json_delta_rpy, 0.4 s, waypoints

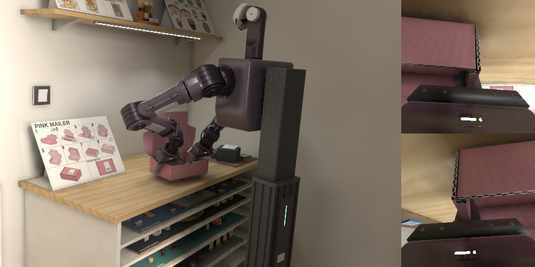R 493 -120 46, 55 1 -83, -2 100 0, 9. L 477 115 43, 53 1 -85, -3 100 0, 9. Base. Camera -982 1262 569, 71 -68 -18, -68 -73 7

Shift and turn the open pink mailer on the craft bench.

{"right": {"position": {"x": -0.3, "y": -0.2, "z": -0.8}, "rotation": {"roll": 0.2, "pitch": 0.2, "yaw": -0.4}, "grip": 0.00}, "left": {"position": {"x": -0.2, "y": -1.6, "z": 0.0}, "rotation": {"roll": -0.1, "pitch": 0.1, "yaw": 0.2}, "grip": 0.00}, "base": {"forward": -2.9, "left": -65.2, "turn_left": 11.3}}
